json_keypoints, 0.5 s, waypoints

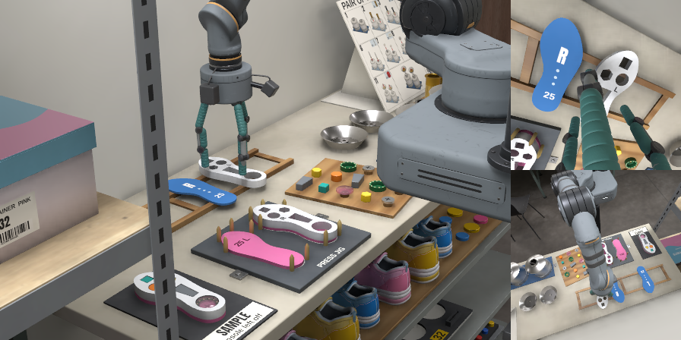R 613 -71 53, -2 0 -100, 91 -40 -1, 87. Camera -386 1154 740, 55 -73 -41, -80 -60 -2
{"arm": {"points": [614.3, -70.5, 172.5, 563.7, -49.4, 53.2, 661.3, -92.6, 51.9]}}

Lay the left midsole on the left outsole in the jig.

{"arm": {"points": [613.1, -68.8, 154.1, 563.2, -48.0, 34.4, 660.8, -91.1, 33.9]}}
